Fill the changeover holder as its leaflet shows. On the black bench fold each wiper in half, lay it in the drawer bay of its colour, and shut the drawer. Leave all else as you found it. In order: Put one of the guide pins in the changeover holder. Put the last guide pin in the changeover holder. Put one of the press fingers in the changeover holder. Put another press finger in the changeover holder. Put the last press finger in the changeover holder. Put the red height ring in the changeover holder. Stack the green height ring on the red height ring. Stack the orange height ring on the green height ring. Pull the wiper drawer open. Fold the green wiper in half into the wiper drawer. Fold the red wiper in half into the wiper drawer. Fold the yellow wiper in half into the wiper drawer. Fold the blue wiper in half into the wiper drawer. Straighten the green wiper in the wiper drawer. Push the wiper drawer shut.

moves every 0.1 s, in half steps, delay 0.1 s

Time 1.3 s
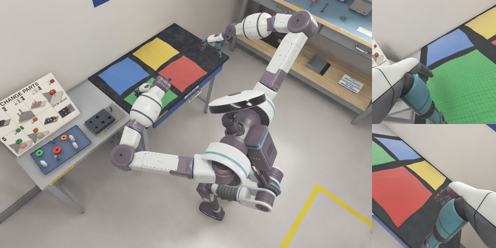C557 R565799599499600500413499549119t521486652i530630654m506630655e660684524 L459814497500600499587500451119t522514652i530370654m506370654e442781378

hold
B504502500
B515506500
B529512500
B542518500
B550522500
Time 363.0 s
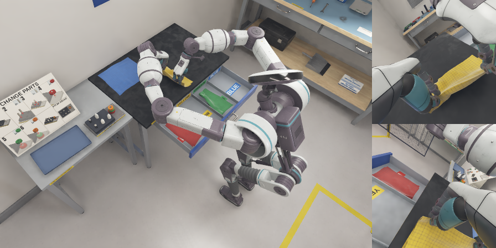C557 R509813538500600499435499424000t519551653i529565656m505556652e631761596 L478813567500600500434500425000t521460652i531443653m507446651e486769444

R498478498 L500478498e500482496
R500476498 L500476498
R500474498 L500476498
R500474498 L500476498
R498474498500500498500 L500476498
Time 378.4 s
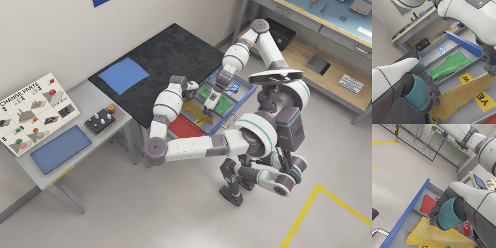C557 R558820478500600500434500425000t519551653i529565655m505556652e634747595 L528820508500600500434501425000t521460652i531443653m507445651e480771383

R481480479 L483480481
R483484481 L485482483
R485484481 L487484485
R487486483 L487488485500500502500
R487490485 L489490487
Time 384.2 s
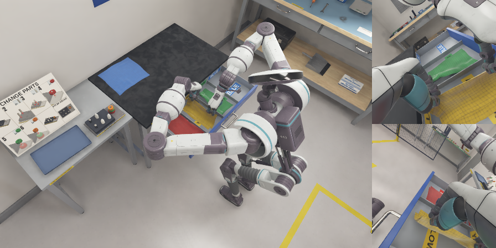C557 R567831488500600500434500425000t519551653i529565655m505556652e649756600 L536831517500600500434500425000t521460652i531443653m507445651e479775393

R515528517 L513526515e499506520
R513524515 L511524513
R511524513 L511522513
R510522510 L510522510
R508520510 L508520510
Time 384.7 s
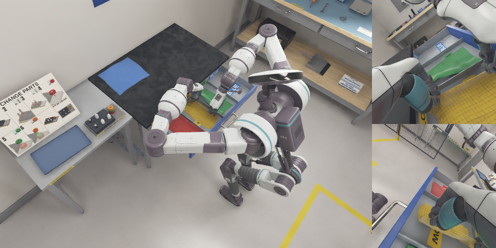C557 R570838492500600500434500425000t519551653i529565655m505556652e655760601 L539838520500600500434500425000t521460652i531443653m507445651e479778398

R508518508 L506518508
R508516508 L508516508
R506516506 L506514506
R506516506 L506514506
R506514504 L504514504
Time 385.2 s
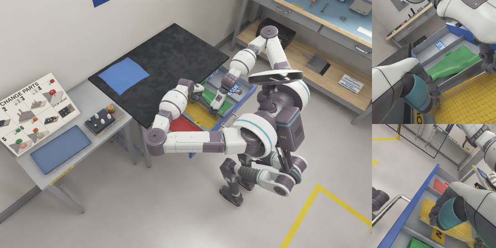C557 R572843494500600500434500425000t519551653i529565655m505556652e659763601 L541843523500600500434500425000t521460652i531443653m507445651e479780401

R504512504 L504512504
R504510504 L504510504
R502510504 L504510504
R502506502 L502508504
hold
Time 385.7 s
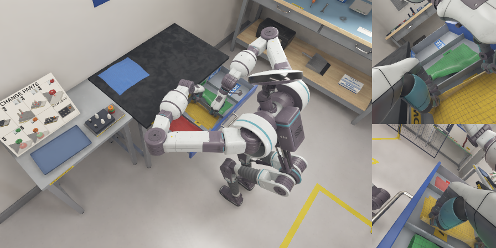C557 R573846495500600500434500425000t519551653i529565655m505556652e660765602 L542846524500600500434500425000t521460652i531443653m507445651e480782403

L500500500
hold
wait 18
R502500500 L502498502
R504496502 L502496504
R504494506 L504492506
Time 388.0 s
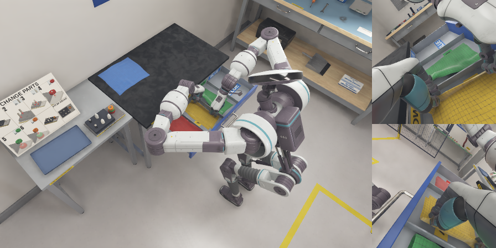C557 R574846495500600500434500425000t519551653i529565655m505556652e661765602 L543846524500600500434500425000t521460652i531443653m507445651e480782403

R506492506 L506492506498500502500
R504494506 L506494504e499488514
R504494504 L504496504e498490504
hold
L500498500
